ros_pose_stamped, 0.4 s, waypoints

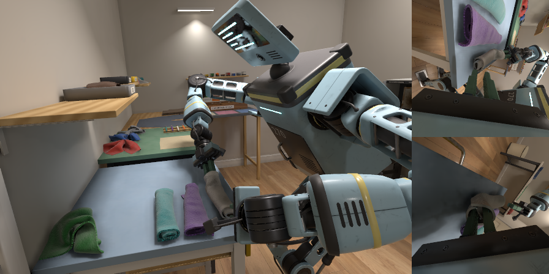R 411 14 801, 1 81 -58, -62 46 63, 13. L 412 292 827, 0 -88 -48, -14 -48 87, 15. Base. Camera 571 801 1162, -18 -95 -25, -98 20 -5
right_pose: {position: {x: 0.4114, y: 0.0135, z: 0.8006}, orientation: {x: -0.291, y: 0.841, z: 0.430, w: 0.153}}
right_gripper: {position: 0.0128}
left_pose: {position: {x: 0.4123, y: 0.2918, z: 0.8270}, orientation: {x: 0.858, y: -0.060, z: 0.034, w: 0.509}}
left_gripper: {position: 0.0150}
base: {forward: 0.0000, left: 0.0000, turn_left: 0.000}

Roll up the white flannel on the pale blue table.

right_pose: {position: {x: 0.4115, y: 0.0174, z: 0.8000}, orientation: {x: -0.291, y: 0.841, z: 0.430, w: 0.153}}
right_gripper: {position: 0.0088}
left_pose: {position: {x: 0.4115, y: 0.2810, z: 0.8295}, orientation: {x: 0.866, y: -0.064, z: 0.037, w: 0.495}}
left_gripper: {position: 0.0106}
base: {forward: 0.0000, left: -0.0001, turn_left: 0.000}
